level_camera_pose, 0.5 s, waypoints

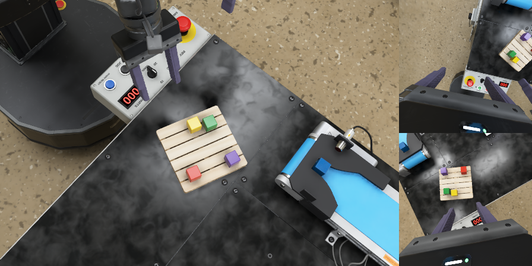R -15 782 367, 18 94 -28, -83 -1 -56, 61. L 152 718 558, 0 100 0, -63 0 -78, 110. Camera 923, 8 94 32, 100 -8 0
R496696342518594472417499444061 L538679390500600500437500422110

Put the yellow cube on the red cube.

R511706342522587456410500456057
